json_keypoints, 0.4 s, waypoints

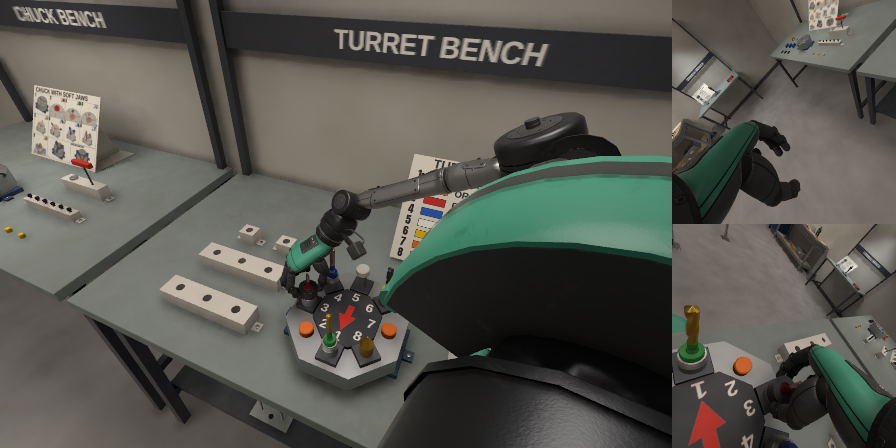R 404 -404 117, -3 0 -100, 61 79 -2, 33, tips 14 21 124, 24 68 125, 7 70 126, -9 40 60, -21 40 54. L 454 406 448, -1 0 -100, -100 -1 1, 43, tips 15 -17 125, 24 -76 125, 6 -76 125, -10 -41 66, -22 -39 59. Base. Head -51 38. Camera 56 -67 679, 49 -61 -62, -78 -63 0
{"right": {"points": [407.9, -403.5, 236.5, 387.6, -424.8, 117.2, 420.1, -383.0, 115.9], "thumb": [13.6, 20.9, 124.3], "index": [24.1, 67.5, 125.1], "middle": [6.7, 70.2, 125.6], "ring": [-9.5, 40.3, 59.6], "little": [-20.9, 40.3, 54.0]}, "left": {"points": [455.5, 405.6, 567.9, 422.8, 405.8, 448.2, 486.1, 406.4, 447.6], "thumb": [15.3, -17.4, 124.5], "index": [23.7, -75.8, 125.4], "middle": [6.4, -75.7, 125.4], "ring": [-10.1, -40.6, 66.3], "little": [-21.5, -38.5, 59.5]}, "base": [0.0, 0.0, 0.000], "head": [-0.894, 0.664]}

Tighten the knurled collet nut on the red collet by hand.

{"right": {"points": [406.7, -404.0, 236.2, 386.2, -411.0, 116.6, 420.7, -394.7, 115.8], "thumb": [19.7, 57.8, 111.3], "index": [21.1, 50.4, 119.2], "middle": [5.8, 49.0, 117.3], "ring": [-10.0, 41.7, 56.9], "little": [-20.9, 40.9, 52.0]}, "left": {"points": [455.8, 405.6, 567.9, 423.1, 405.8, 448.1, 486.4, 406.4, 447.6], "middle": [6.3, -76.1, 125.2], "ring": [-10.2, -40.7, 66.1], "little": [-21.0, -38.6, 59.2]}, "base": [-0.1, -0.1, 0.000]}
